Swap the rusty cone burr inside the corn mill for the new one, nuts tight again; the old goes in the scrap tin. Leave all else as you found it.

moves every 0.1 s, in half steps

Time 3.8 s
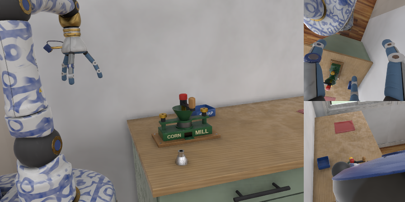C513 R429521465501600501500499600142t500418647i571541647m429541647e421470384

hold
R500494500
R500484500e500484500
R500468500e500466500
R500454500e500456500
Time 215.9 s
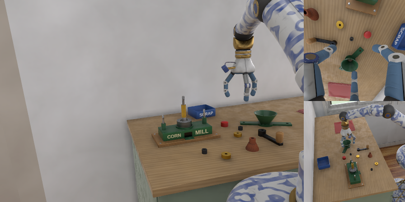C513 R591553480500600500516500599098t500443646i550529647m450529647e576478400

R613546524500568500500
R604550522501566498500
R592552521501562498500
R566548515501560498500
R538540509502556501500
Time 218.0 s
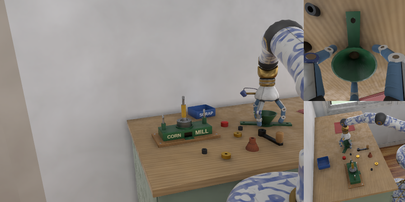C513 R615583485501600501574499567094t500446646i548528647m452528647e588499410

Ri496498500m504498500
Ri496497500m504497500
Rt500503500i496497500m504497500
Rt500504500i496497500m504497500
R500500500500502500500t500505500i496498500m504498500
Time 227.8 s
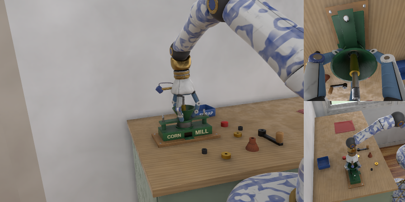C513 R527565466504600505544494590051t500462645i528517646m475516646e545475390

Rt500493500i508504500m492504500
R500498500t500487501i512506501m482510500
Rt500484501i516508501m475513499
R500496500t500485501i515508501m481510500
R500488500t500492500i510505500m491505500
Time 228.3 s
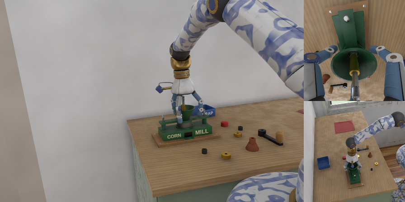C513 R527565466504600505543494590095t500443647i546527647m451529646e545475390

R500476500500498500500t500498500m499501501
R500466500
R502456501m501499500
R502436501
R500420500
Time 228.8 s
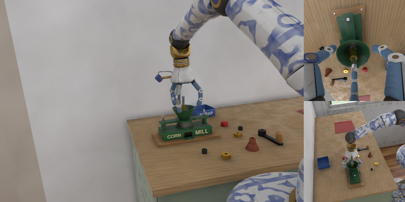C513 R527552467504600505543494590096t500443647i548528647m451528647e547472387

R500420500
R500434500
R500462500
hold
hold
hold
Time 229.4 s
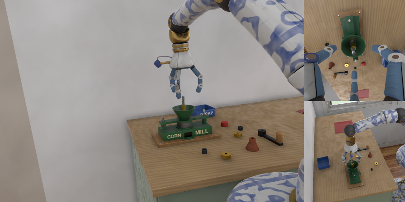C513 R527541466504600505543494590096t500443647i548528647m451528646e548470386

R508484502500490500500t500505500i495497500m505497500
R521468503500480500500t500511500i491495500m510494500
R543474507498476499500t500511500i490494500m511494500
R565496508497474501500t500509500i490494500m511494500
R584520513497474501500t500511500i490494500m510494500
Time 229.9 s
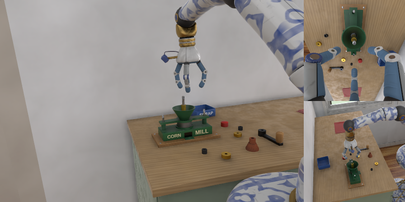C513 R535537468503600505527495596073t500455647i539522647m462522647e553468386

R600536513497474501500t500512500i489494500m510494500
R603548515497472501500t500512500i489494500m510494500
R600556513497472501500t500512500i489494500m510494500
R596564512498472499500t500512500i490494500m510494500
R593568513498472499500t500504499i495497499m505497499
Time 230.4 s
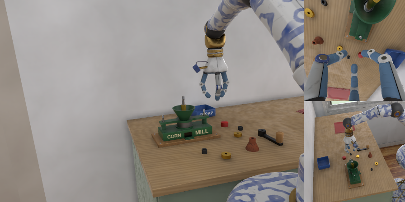C513 R561550471502600502503498600037t500473647i523513647m477513647e564469390

R589572513497472501500t500502500i498499500m501499500
R585576511499472502500t500501500i498499500m501499500
R575576509500474500500t500505499i494497498m505497498
R563572507500474500500t500502500i498499500m502499500
R540560505500476500500t500502499i498498499m502499499
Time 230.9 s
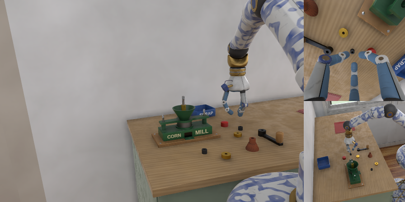C513 R582570474501600501477500597026t500478646i517510646m482510645e575477398

R521544503500478500500t500504498i495497498m505497498
R506522501500486500500t500501500i499499500m501500500
R502506501t500503500i496498499m504498499
Rt500498502i504502502m497502502
Rt500498501
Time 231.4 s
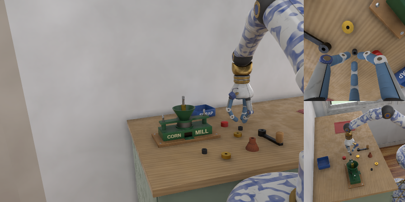C513 R585576474500600500467500594021t500481646i515509645m484509645e577479400

R500504500
R500522500
R499540502
R499542502
R499530502
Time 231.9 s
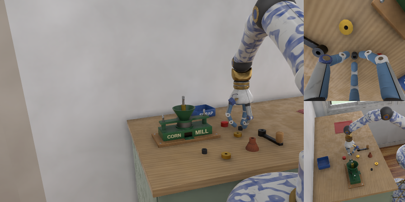C513 R585583474500600500467500594027t500478647i519511647m481511646e577482403

R500514500
R500504500
hold
hold
Rt500505500i495498500m504498500
hold
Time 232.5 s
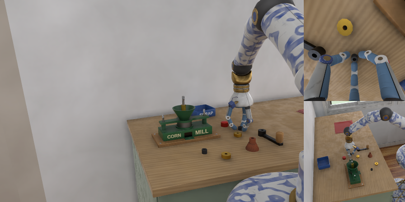C513 R585585474500600500467500595023t500481647i517510647m483510647e577483403

Rt500505500i495497500m504498500
R500498500500502500500t500505500i495497500m504497500
Rt500505500i495497500m504497500
Rt500505500i495497500m504497500
Rt500502499i496498498m504498498
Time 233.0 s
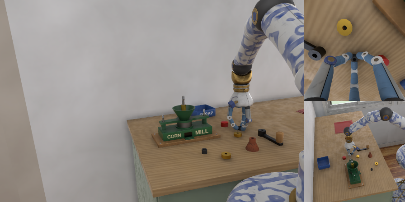C513 R585585474500600500468500595014t500486648i512507648m486508648e577483403

Rt500505497i492495495m508496495
Rt500508495i488493492m512493493
hold
R500498500500498500500i489495494m511494494
R498486499500490500500t500507497i491496495m509495495
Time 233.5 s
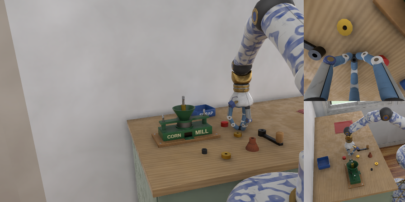C513 R585584474500600500467500594012t500486646i511506646m487507646e577483403

R494470499500478500500t500505497i493497496m508496496
R477452498500458500500
R456440495500438500500
R434430491500426500500i492497496
R418426491500424500500t500506497i491496495m509494495
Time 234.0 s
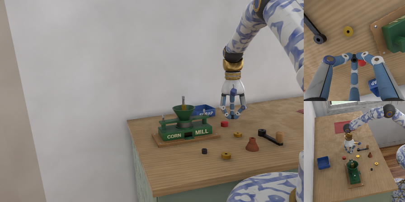C513 R574570473500600501426500567012t500486646i512506646m487508646e576477399

R411424492500422500500t500507497i490496495m510494494
R409428491500420500500t500508497i489495495m511493494
R412436490500422500500i489496495m511494494
R416448490500424500500
R435468494500426500500
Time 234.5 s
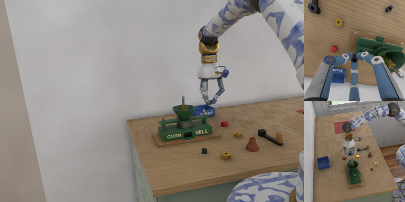C513 R551553471501600501400501503012t500486646i512506646m487508646e570472394

R458488496500434500500
R478500499499460502500
R492500498499486502500
R500500500
hold
R500502500
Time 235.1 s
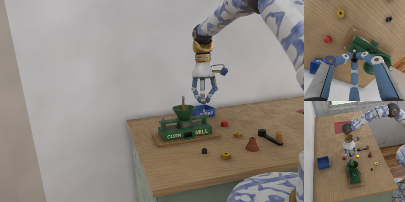C513 R547553471500600501402500478012t500486646i512506646m487508646e570472394

R501514498
R504528497
R504528497
R503520499
R500514500
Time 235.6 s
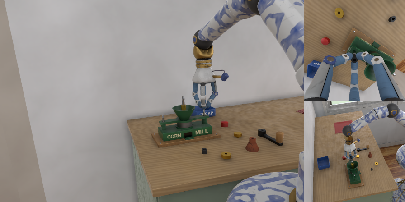C513 R547558470500600501402500478012t500486646i512506646m487508646e570473395

R500512500
R500508500
hold
hold
hold
R500506500
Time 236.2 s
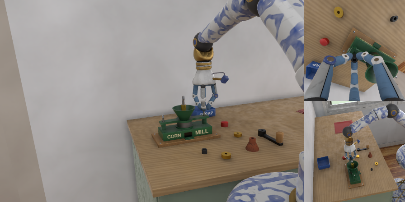C513 R547560470500600501402500478012t500486646i512506646m487508646e570473395

R500512500
R500514500
R500512500
R500508500
hold
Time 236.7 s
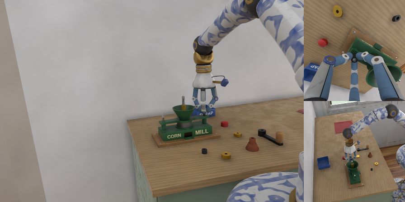C513 R547563470500600501402500478012t500486646i512506646m487508646e570474396

hold
hold
R501508498
R501516498
Ri489497494m510493494
R500504500
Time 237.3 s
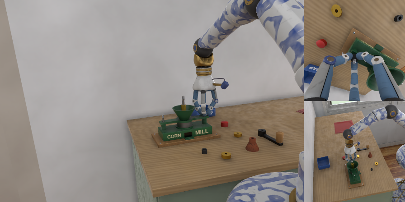C513 R547565470500600501402500478012t500486646i511507646m487508646e570475397

hold
hold
Rt500505498i492497497m509495496
Rt500502499i498499499m503498499
Rt500499500i501500500m500501500
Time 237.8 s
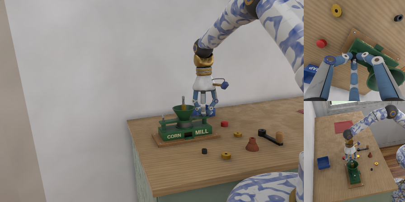C513 R547565470500600501402500478013t500486646i511508646m486507647e570475397

R500498500500502500500t500499500i501500500m499501500
Rt500498500i501501500m498501500
R500494500t500498500i502501500
R502476501t500494500i505503500m496502500
R503454499t500490500i510505500m492505500
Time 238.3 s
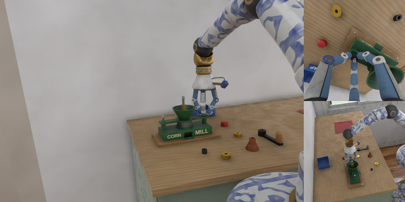C513 R547563470500600501402500479020t500482646i514509646m483509647e570474396

R509448495500514500500t500491500m494504500
R520456490500532500500m496503500
R547478480500546500500
R573504470500552500500e514468469
R593532462498556499500
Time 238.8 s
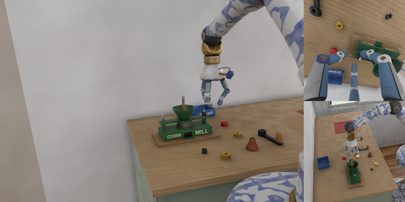C513 R557555466500600501400500509037t500473646i523513647m477513647e572467390

R594554460498560499500
R583572464500560500500
R564578472500558500500
R539566483498554499500
R517548492498548499500
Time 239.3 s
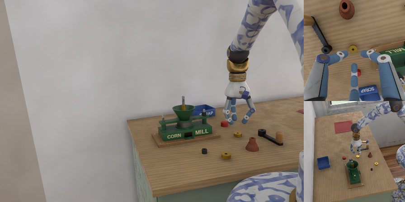C513 R576573458500600500419500558037t500473646i523513647m477513647e576467389

R505526498501530498500
hold
hold
R498498499500500500500
hold
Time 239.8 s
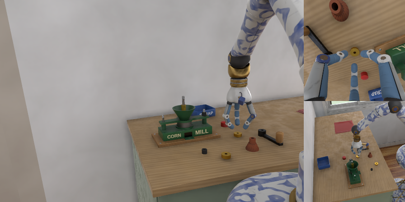C513 R576576458501600501427500569037t500473646i523513647m477513647e575468390

R500504500
R500524500
R497542501
R497542501
R500530500
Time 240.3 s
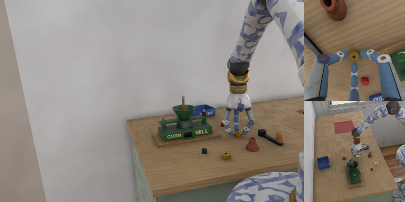C513 R576583458501600501427500569037t500473646i523513647m477513647e575470393

R500516500
hold
R500500500
hold
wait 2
Rt500505500i496497500m505497500
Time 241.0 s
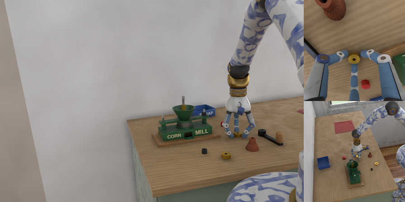C513 R576585458501600501427500569037t500474646i523513647m477513647e575471394

hold
Rt500505500i496497500m505497500
Rt500505500i495498500m505497500
Rt500505500i495498500m505497500
Rt500501500i499500500m502499499
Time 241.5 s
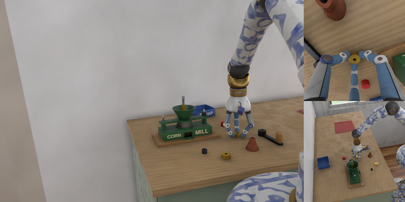C513 R576585458501600501427500569025t500479647i518511647m482510648e575471394

Rt500505497i493496496m508495495
Rt500510495i487492493m515492492
R500498500500502500500t500513494i483490491m518490490
R500486500500504500500i484491491
R497470501500508500500
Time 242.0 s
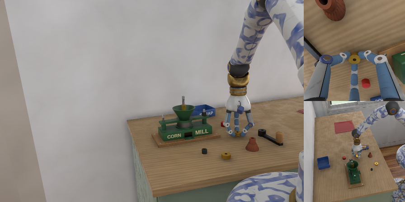C513 R576583458501600501429500570023t500480646i517509646m483510647e575471393

R489448504500518500500
R478432510500526500500t500510495i487493493m514492492
R461420517500528500500t500512495i485492493m516491492
R444416525500530500500t500513494i484492492m516490491
R431422530500532500500
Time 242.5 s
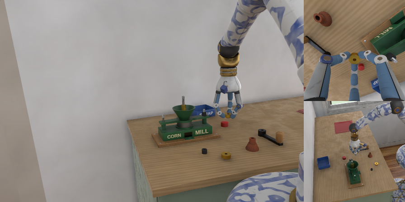C513 R566564462501600501448499585023t500480646i517509646m483509646e570466388

R423430533500532500500
R422442534499532502500
R428454532499530502500
R444478525500530500500
R461496517500526500500
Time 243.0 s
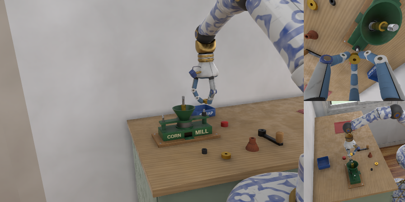C513 R549553470501600501474500597023t500480646i517509646m483509646e561470391

R481502509500516500500
hold
hold
R501514498
R499530497
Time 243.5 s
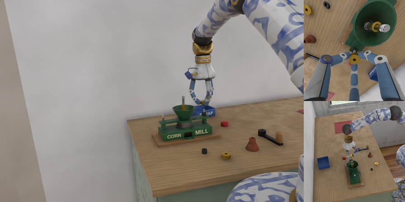C513 R547555470501600501478500598023t500480646i517509646m483509646e559472392

R499530497
R500520500
R501514498
R500512500
hold
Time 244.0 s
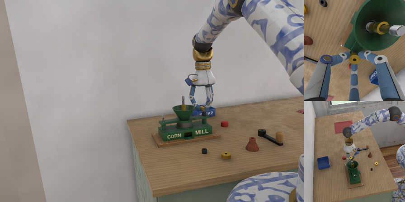C513 R547560470501600501478500598023t500480646i517510646m483509646e559473393

hold
hold
R501502498
R500506500500508500500
R500506500500544500500
R498502499500582500500
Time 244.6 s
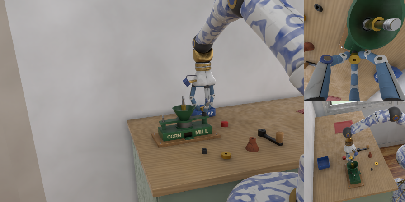C513 R547560470501600501499499600023t500481646i517509646m483510646e558473393

R498502499500604500500
R500502500500608500500
R499502502500608500500
R499502502500608500500
R499504502500610500500
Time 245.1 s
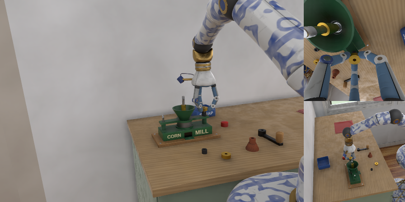C513 R547560471501600501582499557023t500481646i517509646m483510646e553475392

R499504502500608500500
R501504503500608500500
R501504503500608500500
R501504503500608500500
R502504501500610500500
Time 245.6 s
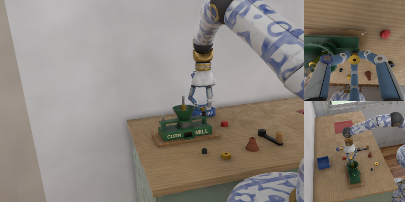C513 R547561471500600501593500464023t500481646i517509646m483510646e547477392

R502504501500610500500
R502504501500608500500
R502504501498608499500t500512495i483494492
R502504501498602499500e471518500
R502504501501566498500
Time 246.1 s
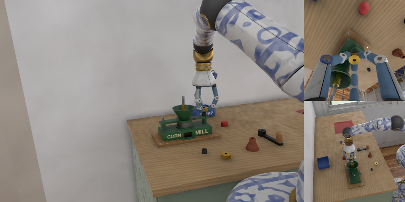C513 R547561471500600501527501404023t500481646i517509646m483510646e541480391

R502504501501526498500
hold
hold
R502504501500498500500t500509496i488495494m512491494
R502504501500490500500t500503499i496498498m504497498
R502502501500448500500t500499500i501500500m500501500
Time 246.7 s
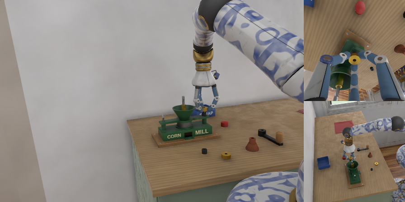C513 R547561471500600501524501403024t500480646i517510646m482510647e540480391

R500498500500404500500t500499500i501500500m499501500
R500498500500382500500t500498500i502500500
R500496500502378501500t500498500i502501500m499502500
R500496500501378503500t500497500i503501500m499502500
R501498498499378502500t500498500
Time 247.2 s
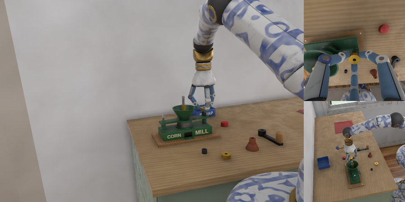C513 R547560471500600501595500468030t500477646i520511646m480512647e547477392

R501498498502376501500i502501500m498501500
R500498500502378501500t500499500
R500498500501378503500
R500500500501378503500
R503500499502378501500t500499500
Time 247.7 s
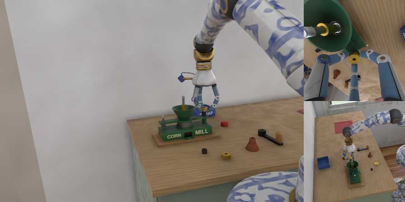C513 R547560471499600500570501571034t500475646i522512646m478513647e554474393

R503502499504378502500
R500502500504378502500
R500504500502386501500
R500502500500428500500
R500502500499472502500
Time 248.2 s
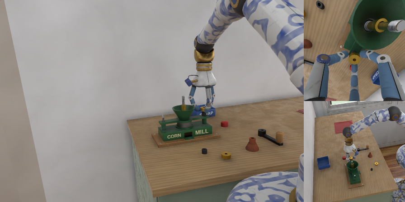C513 R547561471499600500481499598034t500475646i522512646m478513647e560473394

hold
hold
R500498500500502500500t500502500i498499500m503498499
R500498500500504500500t500504500i496498500m505497499
R500498500500504500500m505497500
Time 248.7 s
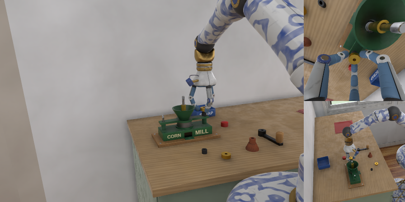C513 R547561471498600500480499598030t500476646i520511646m480512646e560473394

R500500500500504500500t500504500i496498500m504498500
R501500498500504500500t500504500i501500500m501499500
R501500498500512500500t500501500i499499499m502499499
R500500500498550499500t500504498i492496496m508495496
R500500500496594498500t500509496i485492493m514491493
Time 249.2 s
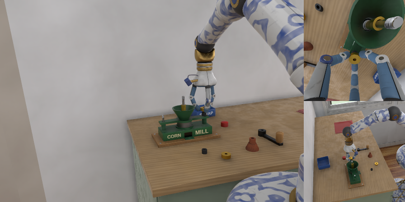C513 R547561471498600500496500600026t500479646i519510646m483511647e559473394

R500500500496616498500t500512495i482491492m516489491
R500500500498620499500i484492492
R500500500498622499500t500511495
R501500498498622499500
R500500500496622498500m514489492e468510494
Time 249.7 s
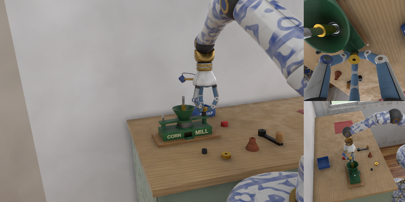C513 R547561471498600500587501550023t500480646i517509646m484510646e553474393

R500500500496620500500i485493493
R500502500497620501500
R500502500498620499500
R500502500496622498500
R500502500496622498500
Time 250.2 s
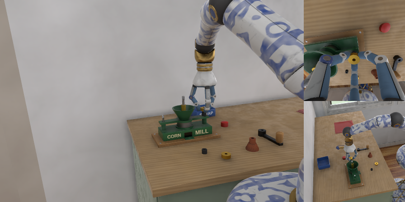C513 R547561470498600500584502445023t500480646i517510645m484510646e546477392

R500502500496622498500
R499502502496612498500
R499502502498572499500
R500502500500528500500
R502502501
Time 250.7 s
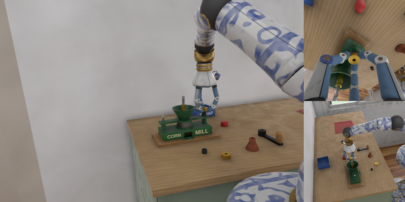C513 R547561470498600501522501402023t500480646i517510645m484510646e541479391

hold
Rt500509496i490494495m511491494
Rt500503499i496498499m504497498
R502500501500488500500t500499500i501500500m499500500
R502498501500446500500t500499500i501501500m499501500
R500496500502404501500t500498500i502501500m499501500
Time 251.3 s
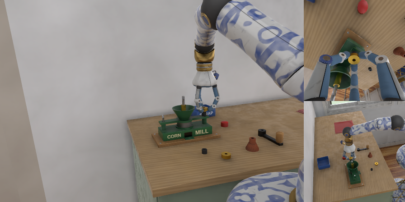C513 R547561471499600500537501407027t500478646i518511646m481511647e542479392

R500496500504382502500t500498500m499501500
R500494500504378502500t500498500i502501500m499501500
R500496500504378502500i501500500
R500498500504378502500i501500500m498501500
R500500500504378502500t500499500i502500501
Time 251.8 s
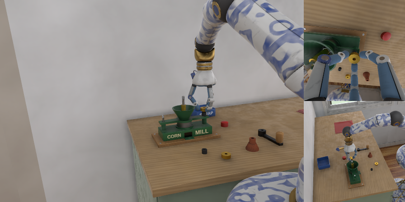C513 R547560471498600500599502490031t500476646i520512646m480512647e549476392

R500498500504378502500i502501501e521494503
R500498500504378502500t500499500
R500500500504378502500m499500500
R502500501504378502500
R500502500504378502500
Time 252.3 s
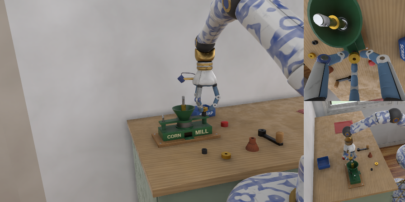C513 R547560471497600500553501585034t500475646i521512647m478512647e556474393

R500502500504378502500
R501504498504388502500
R501502498504428502500
R500500500502472501500
hold
